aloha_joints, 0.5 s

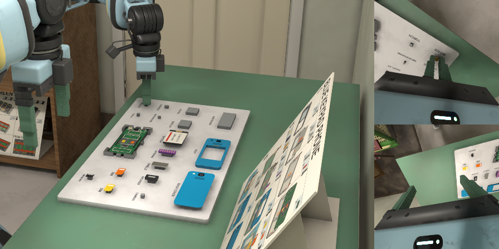R joints 150 48 -89 123 -62 98 -103, 387 -191 1019, 0 0 -100, 0 100 0, 110. L joints 131 81 -103 131 -92 86 -112, 379 358 833, 0 0 -100, -30 95 0, 11. Torso joints 325. Base. Camera 832 -1027 1468, -22 87 -44, 97 25 1
[2.289, 1.405, -1.791, 2.290, -1.601, 1.501, -1.950, 0.10, 2.624, 0.841, -1.553, 2.149, -1.089, 1.705, -1.798, 1.00, 0.325, 0.000, 0.000, 0.000]

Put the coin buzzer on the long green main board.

[2.304, 1.397, -1.772, 2.293, -1.575, 1.524, -1.949, 0.08, 2.624, 0.842, -1.554, 2.149, -1.090, 1.705, -1.798, 1.00, 0.325, 0.000, 0.000, 0.000]
